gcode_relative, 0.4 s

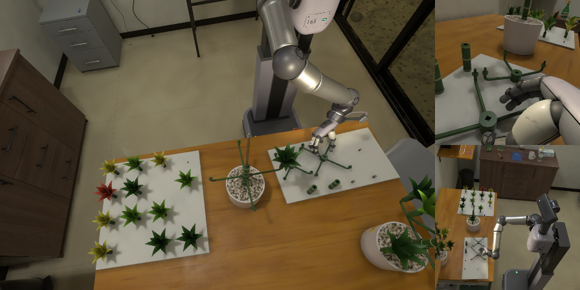R 511 -30 45, 64 4 -77, 7 -100 0, 42, tips 13 12 104, 20 66 105, 5 66 105, -8 34 55. Base. Camera 827 -409 807, -48 -1 -88, 13 99 -9

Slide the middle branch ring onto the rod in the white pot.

G91 G1 X10.4 Y0.8 Z-12.4
